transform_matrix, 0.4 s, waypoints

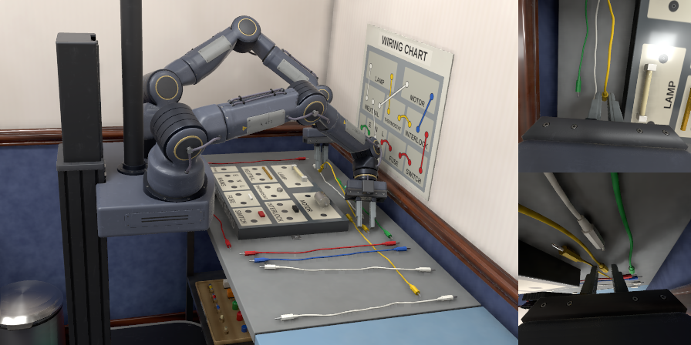R 584 -175 17, -20 -66 -73, 96 -29 0, 24. L 575 166 60, 1 -21 -98, -100 -2 0, 11. Base. Camera -129 -1534 750, 26 89 -37, 96 -26 6
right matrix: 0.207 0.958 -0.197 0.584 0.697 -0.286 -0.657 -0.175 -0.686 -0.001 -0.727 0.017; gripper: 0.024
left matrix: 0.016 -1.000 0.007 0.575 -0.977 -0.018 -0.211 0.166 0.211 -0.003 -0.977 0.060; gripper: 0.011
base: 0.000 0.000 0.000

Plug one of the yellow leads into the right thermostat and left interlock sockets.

right matrix: 0.210 0.958 -0.195 0.583 0.702 -0.286 -0.652 -0.175 -0.681 0.000 -0.732 0.012; gripper: 0.000
left matrix: 0.017 -1.000 0.006 0.576 -0.977 -0.017 -0.212 0.166 0.212 -0.002 -0.977 0.060; gripper: 0.000
